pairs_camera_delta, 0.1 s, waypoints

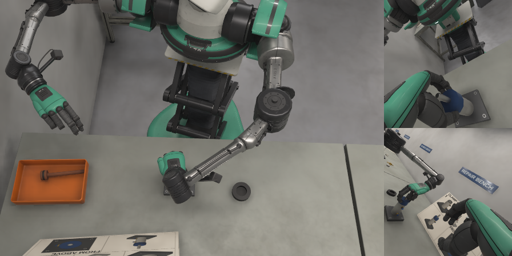R -329 -4 1033, 37 76 53, 58 26 -78, 34, tips 15 22 124, 24 71 125, 6 71 126, -10 40 66, -22 39 59. L -41 136 1120, -2 45 89, 16 88 -44, 41, tips 17 -19 124, 23 -75 126, 6 -73 125, -10 -43 56, -22 -42 51. Base. Camera 1163, 1 -46 -89

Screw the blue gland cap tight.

R: position x=+0 y=+0 z=+0 rotation rx=+0.3 ry=-0.1 rz=+0.0 grip=+1 thumb thumb_x=+0 thumb_y=-1 thumb_z=+0 middle middle_x=+0 middle_y=+0 middle_z=+0 ring ring_x=+0 ring_y=+0 ring_z=+0 little little_x=+0 little_y=+0 little_z=-1 | L: position x=+2 y=+1 z=-1 rotation rx=-0.2 ry=-0.8 rz=-1.9 grip=-1 thumb thumb_x=+0 thumb_y=+1 thumb_z=+0 index index_x=+0 index_y=-1 index_z=+0 middle middle_x=+0 middle_y=-1 middle_z=+1 ring ring_x=+0 ring_y=+0 ring_z=+0 little little_x=+0 little_y=+0 little_z=+0 | base forward=+0 left=+0 turn_left=+0.0
